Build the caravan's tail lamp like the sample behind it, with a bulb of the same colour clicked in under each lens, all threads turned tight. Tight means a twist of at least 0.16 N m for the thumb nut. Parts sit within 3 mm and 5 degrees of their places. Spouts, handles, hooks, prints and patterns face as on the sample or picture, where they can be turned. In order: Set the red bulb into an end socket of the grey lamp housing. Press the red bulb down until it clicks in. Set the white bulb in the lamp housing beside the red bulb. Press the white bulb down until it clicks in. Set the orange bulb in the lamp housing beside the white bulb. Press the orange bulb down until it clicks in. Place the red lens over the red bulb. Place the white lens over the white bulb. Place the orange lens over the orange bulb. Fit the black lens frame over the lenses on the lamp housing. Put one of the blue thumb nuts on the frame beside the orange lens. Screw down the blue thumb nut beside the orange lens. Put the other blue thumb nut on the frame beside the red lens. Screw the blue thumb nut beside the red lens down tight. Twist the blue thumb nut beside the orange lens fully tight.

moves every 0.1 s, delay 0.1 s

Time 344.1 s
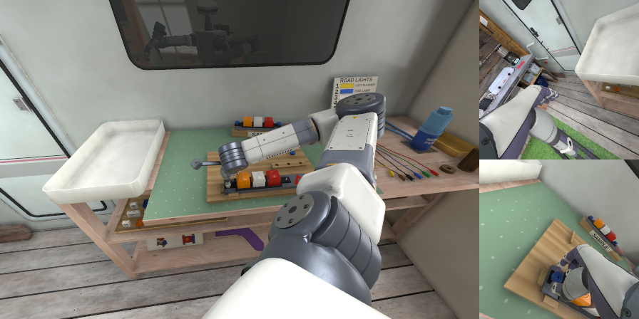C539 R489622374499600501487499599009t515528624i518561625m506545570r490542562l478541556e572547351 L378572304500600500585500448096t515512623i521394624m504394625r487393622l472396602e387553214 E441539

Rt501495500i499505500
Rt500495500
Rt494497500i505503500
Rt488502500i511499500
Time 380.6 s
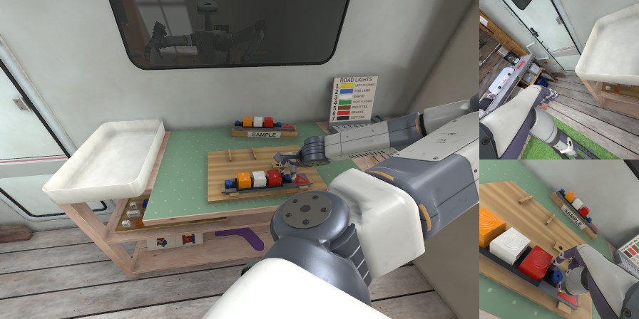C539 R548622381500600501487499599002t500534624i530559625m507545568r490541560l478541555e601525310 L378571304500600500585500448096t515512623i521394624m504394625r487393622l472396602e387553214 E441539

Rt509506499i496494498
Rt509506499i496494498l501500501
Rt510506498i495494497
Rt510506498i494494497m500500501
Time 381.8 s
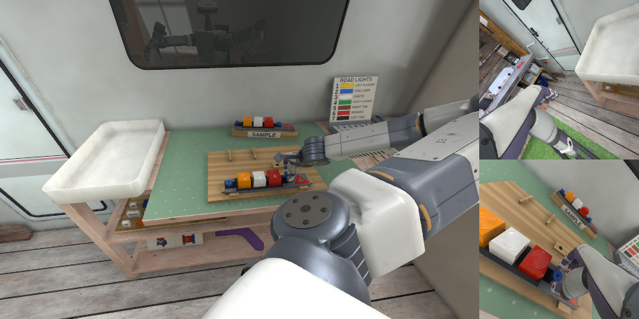C539 R548622381500600501487499599011t515529625i515565626m507545570r490541562l479541556e601525310 L378571304500600500585500448096t515512623i521394624m504394625r487393622l472396602e387553214 E441539

Rt493499500i507501500
Rt486503500i512497500
Rt485507500i514494500
Rt490508499i509493499
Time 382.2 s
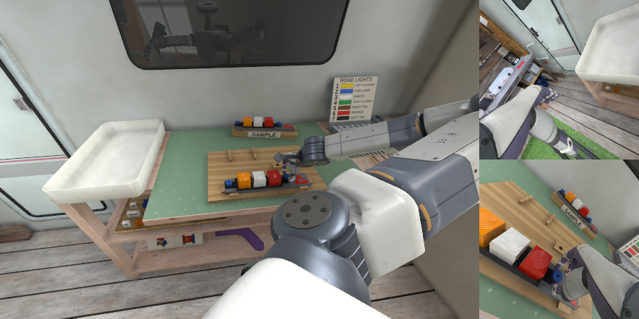C539 R548622381500600501487499599014t509527624i522568626m507545570r490541562l479541556e601525310 L378571304500600500585500448096t515512623i521394624m504394625r487393622l472396602e387553214 E441539

Rt499509499i502492499
Rt506510499i496490498
Rt508510499i494490498
Rt508506500i495493498
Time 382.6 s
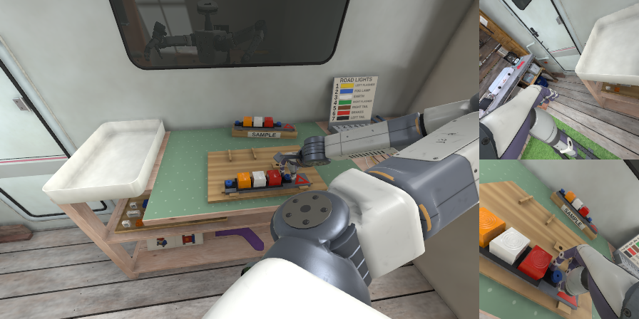C539 R548622381500600501487499599001t501536624i529558625m507545570r490541562l479541556e601525310 L378571304500600500585500448096t515512623i521394624m504394625r487393622l472396602e387553214 E441539

Rt509506500i496494498
Rt509506499i495494498
Rt510506498i494495497
Rt512506498i494494497
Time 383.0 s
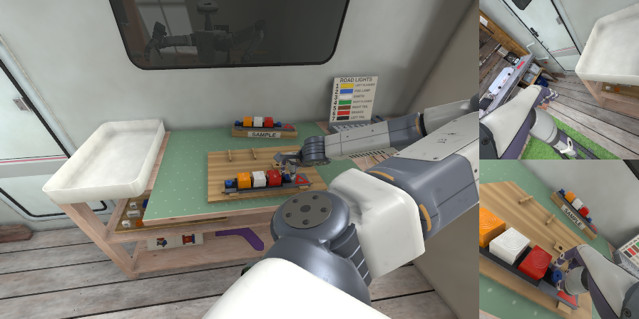C539 R548622381500600501487499599002t503535624i526559626m507545570r490541562l479541556e601525310 L378571304500600500585500448096t515512623i521394624m504394625r487393622l472396602e387553214 E441539

Rt512507498i494493497
Rt511508497i494492497
Rt510510497
Rt509511497
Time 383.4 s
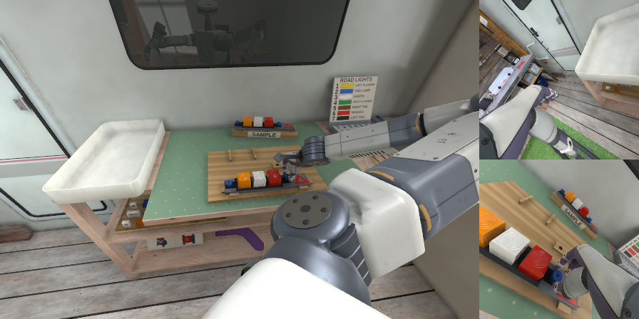C539 R548622381500600501487499599009t510530625i518564626m507545570r490541562l479541556e601525310 L378571304500600500585500448096t515512623i521394624m504394625r487393622l472396602e387553214 E441539

Rt504500500i499501500
Rt502497499i499504500
Rt500496500i499504500
Rt495498500i503502500
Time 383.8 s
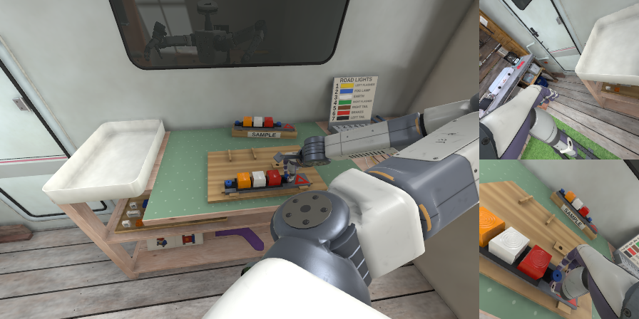C539 R548622381500600501487499599011t516529625i515566625m507545570r490541562l479541556e601525310 L378571304500600500585500448096t515512623i521394624m504394625r487393622l472396602e387553214 E441539

Rt488501500i510499500
Rt484506500i514495500
Rt487507500i512493500
Rt496508499i505492499
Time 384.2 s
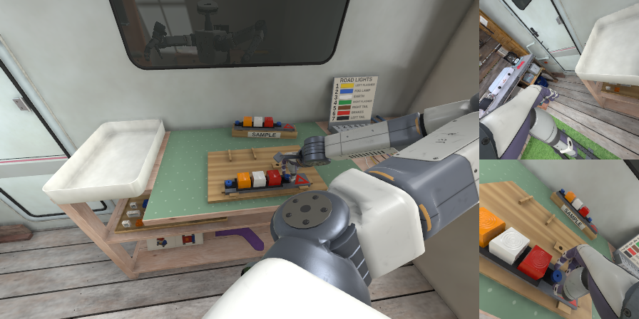C539 R548622381500600501487499599013t505528624i525567626m507545570r490541562l479541556e601525310 L378571304500600500585500448096t515512623i521394624m504394625r487393622l472396602e387553214 E441539

Rt504510499i498491498
Rt508511499i494490498
Rt509506500
Ri496494498
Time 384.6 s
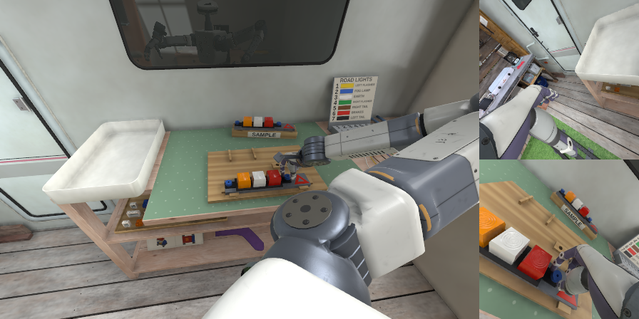C539 R548622381500600501487499599000t501536624i528558625m507545570r490541562l479541556e601525310 L378571304500600500585500448096t515512623i521394624m504394625r487393622l472396602e387553214 E441539

Rt509505499i496494498
Rt510505498i495494497
Rt511506498i494494497
Rt511507498i493494497
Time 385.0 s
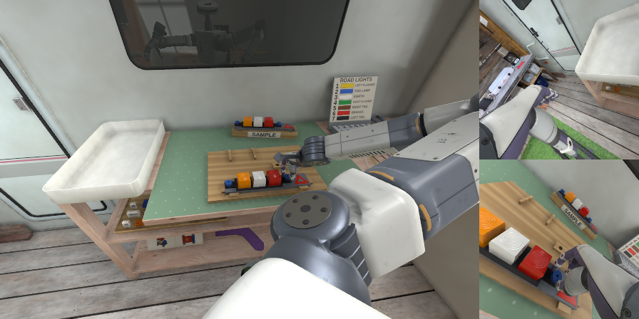C539 R548622381500600501487499599004t504534624i526560626m507545570r490541562l479541556e601525310 L378571304500600500585500448096t515512623i521394624m504394625r487393622l472396602e387553214 E441539

Rt511508497i494493497
Rt510509497i495492497
Rt509510497
Rt505500500i498500500
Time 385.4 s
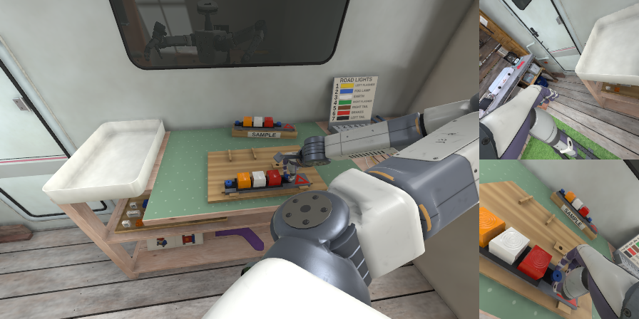C539 R548622381500600501487499599009t512530624i517564625m507545570r490541562l479541556e601525310 L378571304500600500585500448096t515512623i521394624m504394625r487393622l472396602e387553214 E441539

Rt503498500i499503500
Rt502496500i499504500
Rt498497500i501503500
Rt491499500i508501500
